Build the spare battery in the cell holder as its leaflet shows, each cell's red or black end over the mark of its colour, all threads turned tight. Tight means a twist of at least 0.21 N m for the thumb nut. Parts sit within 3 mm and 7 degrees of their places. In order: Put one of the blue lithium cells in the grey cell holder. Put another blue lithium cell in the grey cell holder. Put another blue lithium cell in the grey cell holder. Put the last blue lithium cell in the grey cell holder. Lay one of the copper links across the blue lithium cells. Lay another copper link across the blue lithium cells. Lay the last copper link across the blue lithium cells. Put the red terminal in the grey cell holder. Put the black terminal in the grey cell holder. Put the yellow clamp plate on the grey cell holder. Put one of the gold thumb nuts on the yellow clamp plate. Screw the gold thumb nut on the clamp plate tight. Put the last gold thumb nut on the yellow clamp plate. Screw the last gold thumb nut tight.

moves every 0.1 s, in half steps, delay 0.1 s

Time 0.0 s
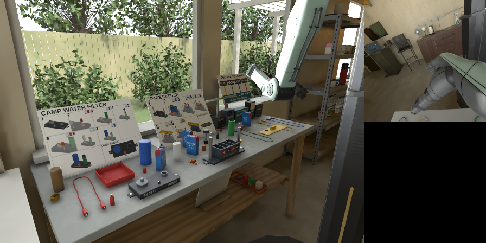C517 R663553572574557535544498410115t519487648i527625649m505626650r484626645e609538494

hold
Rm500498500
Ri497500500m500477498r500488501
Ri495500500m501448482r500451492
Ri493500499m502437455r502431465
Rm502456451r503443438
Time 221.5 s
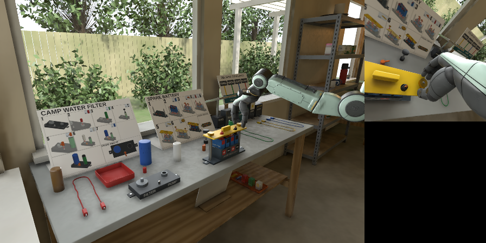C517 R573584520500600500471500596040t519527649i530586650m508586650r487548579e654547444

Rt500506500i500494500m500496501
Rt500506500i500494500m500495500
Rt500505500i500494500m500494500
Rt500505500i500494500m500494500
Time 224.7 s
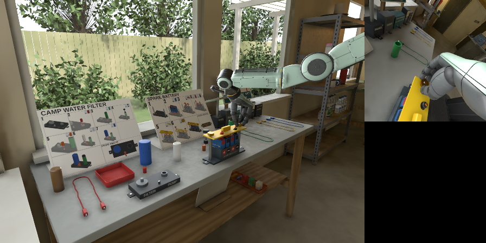C517 R572584521500600501586500552017t514538648i532571649m509577650r487551567e621510458

hold
Rt512520494i497492497m499488495
R507498495t503505499i499498499m500497499
Rt500499500i500501500m500501500
hold
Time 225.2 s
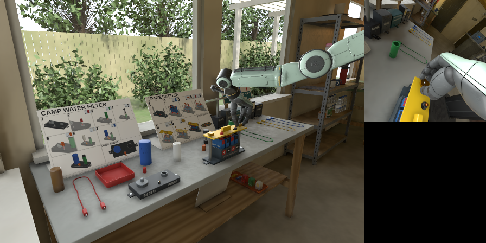C517 R572584521500600501586500551018t513537648i532571649m509577650r487551567e621510458

Rt501500500i499500500m500501500
R502500500498502500500m500502500
R500500500t500498499i500502499m500504500
Rt503493500i500508500m500507500r500498504
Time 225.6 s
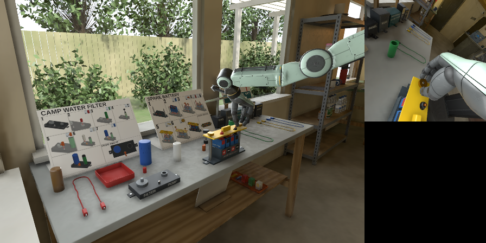C517 R573584520500600500587500549024t513534648i532574650m509579650r487551567e621509459

Rt505490500i500513500m500508500r500497507
Rt505494501i499509501m500504500r500497508
Ri499503500r500499507
Rt501501500r500500505
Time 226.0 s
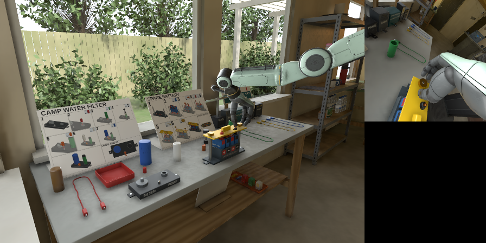C517 R573584520500600500587500549041t518526648i532586650m509586650r487548574e621509459

hold
hold
Rr500500501
R500500500
R500502500500496500500
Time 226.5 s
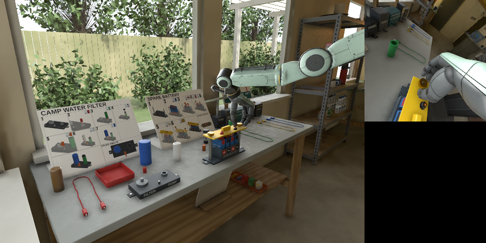C517 R573584520500600500587500549040t519526648i531585650m509586650r487548579e621509459

R500502500500484500500
R500500500500472500500
R500500500500468500500
R500500500500468500500
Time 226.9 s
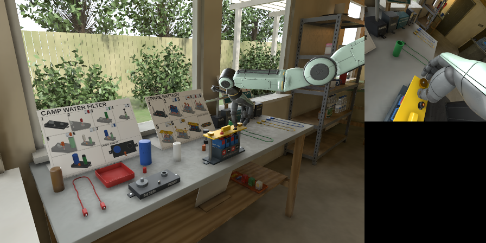C517 R573584520500600500579500562040t519526648i531585650m509586650r487548580e625516456

R502500500502470500500
R500500500502460500500
R500500500500446500500
R500500500500440500500
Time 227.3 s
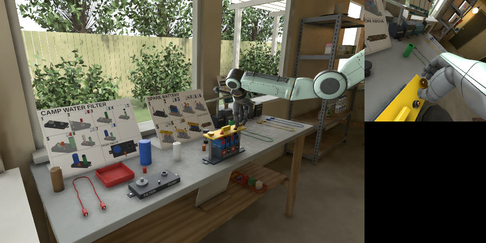C517 R573584520501600500552500585040t519526648i531585650m509586650r487548580e635531449

R502502500502434500500
R502502500502428500500
R500502500500428502500
R500500500500428502500
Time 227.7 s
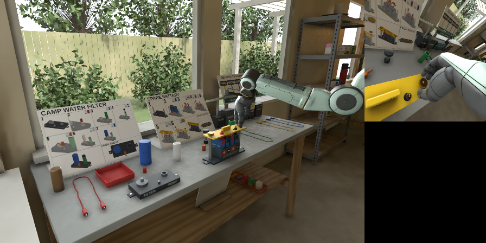C517 R573584520501600500501500600040t519526648i531585650m509586650r487548580e648543445

R502500500500438500500
R500500500500466502500
R498500500500490502500
hold
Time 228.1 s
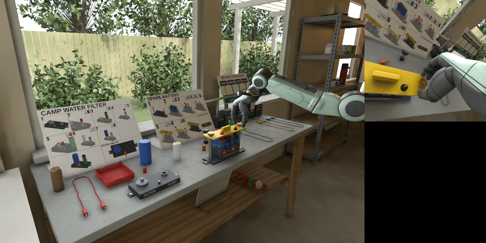C517 R573584520500600500471500596040t519526648i531585650m509586650r487548580e654547444

Rt500501500i499499500m499497500
Rt500504500i499496500m499495500
Rm500495500
Rt500503500i500496500m500495500
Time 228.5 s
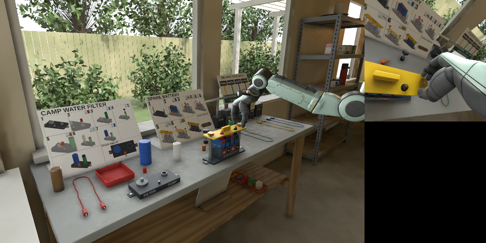C517 R573584520500600500472500596035t519529648i530583650m508582650r487548580e654547444

Rt500503500i500496500m500495500
Rm500495500
Rt500503500i500496500m500495500
Rt500503501i500496501m500500499
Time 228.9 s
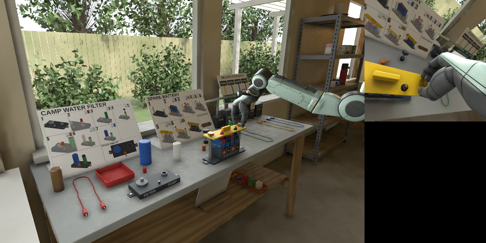C517 R573584520500600500472500596026t519532648i530578650m508577650r487548580e654546444

Rt500503500i500496500m500501499
Rt500505500i500495500
Rt501507498i500496499m500495499r500500499
Rt502516495i499492497m500490497r500500497
Rt503525491i498488495m499486495r500500496
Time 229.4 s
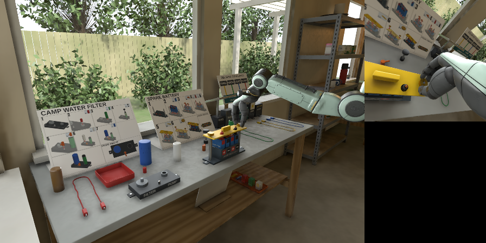C517 R573584520500600500472500596021t519535649i531575650m508577650r487548579e654546444

Rt502520494i498490497m499489496r500500496
R500500500500504500500r500500496
R500500500500518500500r500500497
R500500500500530500500m500491497r500501497
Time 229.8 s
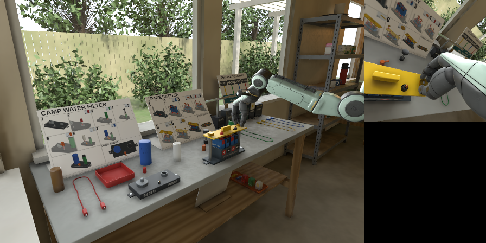C517 R573584520500600500478500597019t519536648i531574650m507575649r487548573e653546444

R500500500500534500500r500501497
R502500500500534500500r500501497
R502500500500534500500t506522493i498489496m500489495r500501497
R502500500500536500500t508525491i498488495m500487494
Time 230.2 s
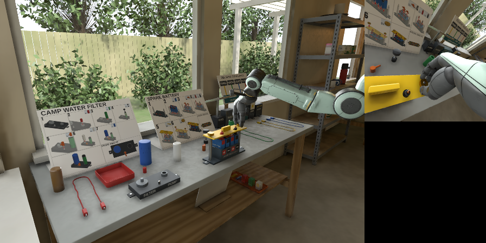C517 R573584520500600501500499600018t515537648i531573650m508575650r487549570e650544444

R504500501498536498500t510527491i497487496m499486494r500501498
R504498501498536498500t512527491i497489496m499485494r500502499
R506498501500536500500t514527491
R506500499500536500500i497489496
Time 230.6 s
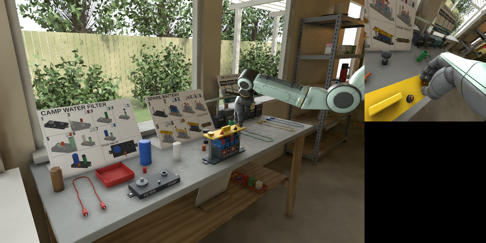C517 R572584520500600500526500597017t511538647i532572649m508576650r487551568e643539446

R504500499498538500500t516528490
R500500500498538500500i497486495m499487494
R498500502500536498500t515527490i496485494m500491495
R496498501500534498500
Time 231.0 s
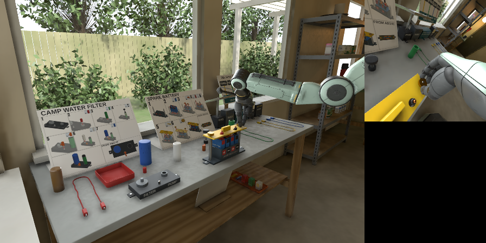C517 R574584520500600500551500586015t513538647i532574650m507571648r487552568e637533448

R496500501500536500500
R498498504500536502500t519526491i496483494m499491497
R498498502498536502500t522526491
R496498503498536500500
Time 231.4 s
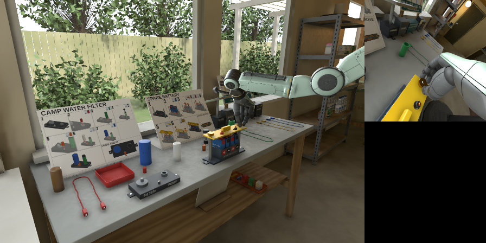C517 R574584519500600500574500567013t512540647i531575650m507568647r487552568e628523453

R491498507500536500500t521526490i496482493m500496498
R491498509500532502500t521526490i496481493m501500500
R493498509500520502500
hold
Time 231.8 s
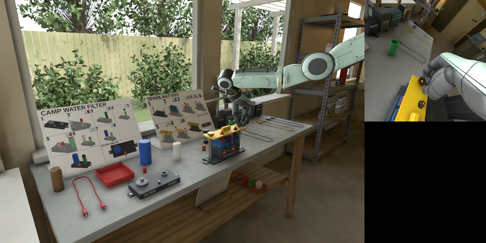C517 R574584519501600500586499551012t512540647i530576650m508567647r487552568e622512457

Rt519526490i497479492m500498499
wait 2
R497498510t509514496i498489497m500499500
Rt499500500i499500500m501500500
Ri500501500m500501500
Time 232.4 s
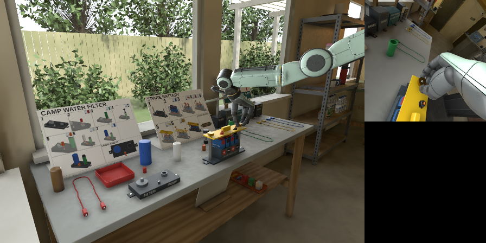C517 R574584519501600500587499549015t517539648i531577650m508568647r487552568e621509458

Rt501500500
Rt501500500i500501500m500502500
R497498508i500501500m500502500
Rt502496500i500505500m501507501r500500501
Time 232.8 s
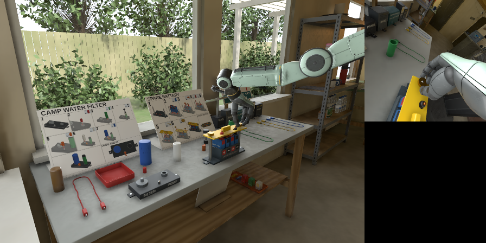C517 R574584519501600500587499549019t515536648i531579650m507569647r487552568e621509458

Rt503491500i500507500m501515502r500498505
Rt504489500i500507500m501518502r500497508
Rt503492500i500503499r500497508
Rt501498501m500503501r500499506
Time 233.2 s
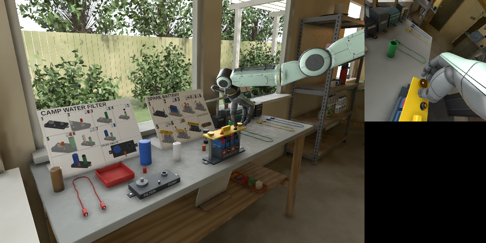C517 R573584521500600500587500549043t519525648i531586650m508588649r487549575e621508459

Ri500499500m500498501r500500504
Rt500502500
hold
Rt500501500
R500498500
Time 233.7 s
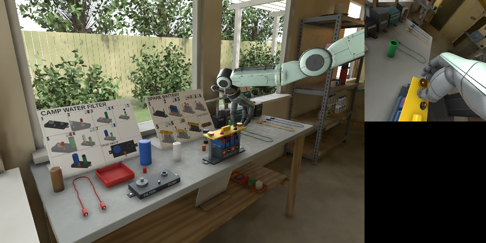C517 R573584520500600500587500549040t520526648i531585650m508586650r487549579e621509459

R500486500t500496500i500504500m500504500
R500466500t500493500i500507500m500507500
R500458498502496502500t500490500i500510500m500510500
R502464496505492505500t500489500i500511500m500510500
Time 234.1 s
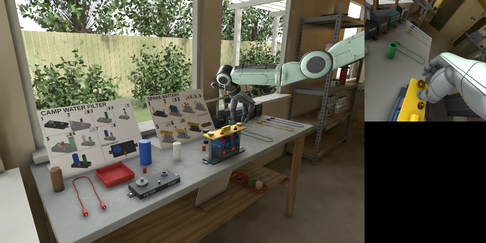C517 R573578520499600501586500550054t520520649i531593650m508593650r487549579e623513457

R507472495507490507500t500489500i500511500m500510500
R507472495507488507500t500490500i500509500m500509500
R506472497507488507500
R506474497507488507500
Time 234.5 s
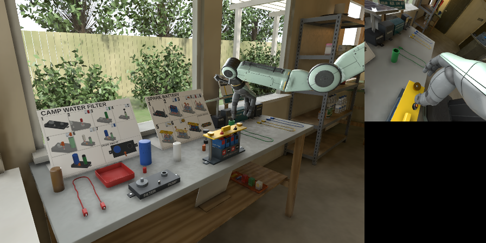C517 R574572519494600505582502557077t519508649i531604650m509604650r487549579e628522453

R507476493513484510500
R509478489517480512500
R513480490519478512500
R514480488521476513500
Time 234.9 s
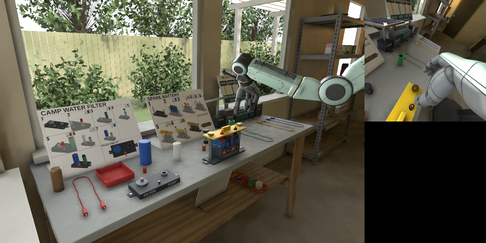C517 R576566518483597515572502569079t520507649i531605650m509605650r487549579e638536446

R516480486524472515500
R520482484528470516500
R525484479532468516500
R527484475534468514500
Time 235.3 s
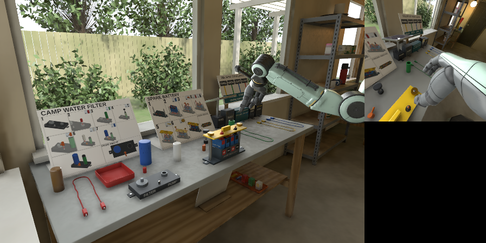C517 R579562516469591527557495582079t520507649i531605650m508605650r487549579e650546438

R532486470536468515500
R539490467537470513500
R543494463531476510500
R539496467521486507500
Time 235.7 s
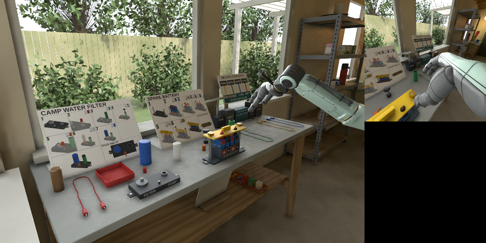C517 R586558509453579540538477589079t520507649i531605650m508605650r487549579e672558426

R527500475512494504500
R511502489
hold
hold
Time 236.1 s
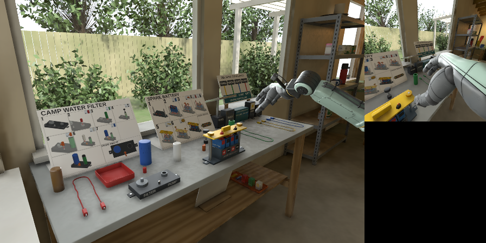C517 R591557505450574544535471589079t520507649i531605650m508605650r487549579e684561420

R500500500
hold
hold
hold
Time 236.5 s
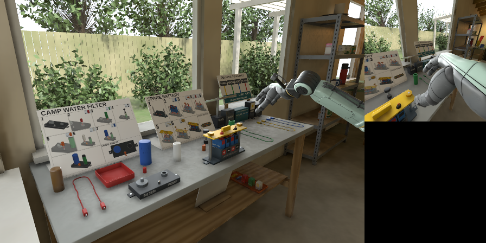C517 R591557505450574544535471589079t520507649i531605650m508605650r487549579e684561420

hold
hold
hold
hold
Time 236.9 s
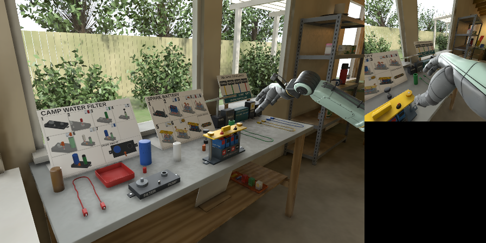C517 R591557505450574544535471589079t520507649i531605650m508605650r487549579e684561420

hold
hold
hold
hold
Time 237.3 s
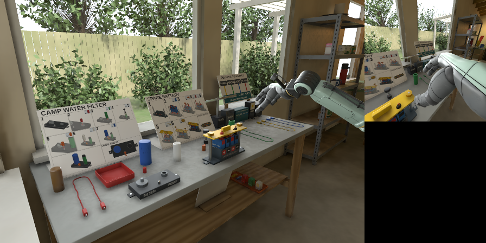C517 R591557505450574544535471589079t520507649i531605650m508605650r487549579e684561420

done
